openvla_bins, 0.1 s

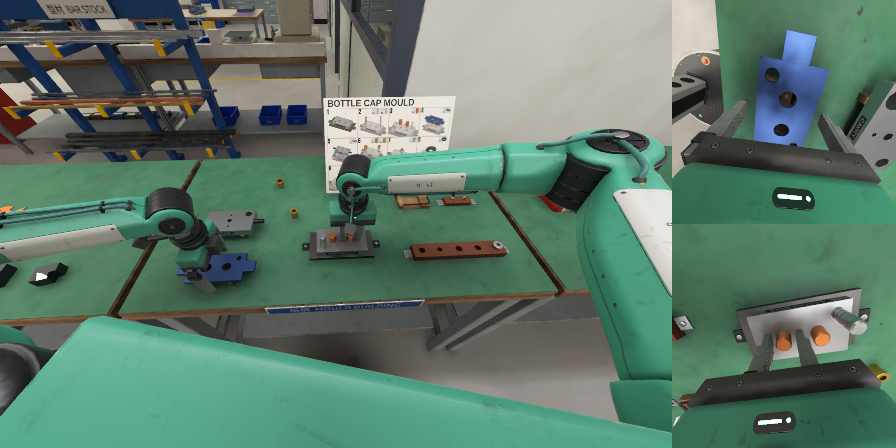R 40 35 627, 0 64 77, -100 4 -4, 34. L -310 111 580, -1 64 77, -5 -77 64, 107. Camera 549, 0 -64 -77

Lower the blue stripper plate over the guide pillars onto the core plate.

128 128 128 128 128 128 78 128 128 128 128 128 128 155
